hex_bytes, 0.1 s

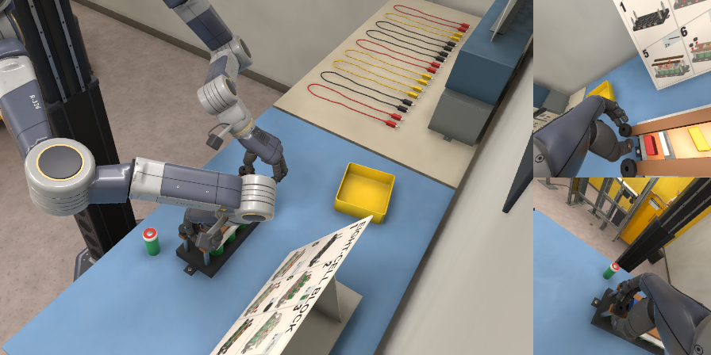R -90 774 534, -1 100 -1, -80 0 60, 27, tips 15 25 124, 23 68 125, 6 67 125, -10 43 56, -22 41 51. L 32 774 719, 0 100 1, -96 0 27, 30, tips 16 -24 124, 24 -69 126, 6 -69 125, -10 -42 58, -22 -41 53. Base. Camera 889, 4 73 68, 100 -5 0

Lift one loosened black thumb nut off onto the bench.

7FE8027FC803814A97B098008008008008008008008008008007E78267F38008267F47FF8037F87EEAC3AE28008008008008008008008008008017F382E7F27FB7F7800800800
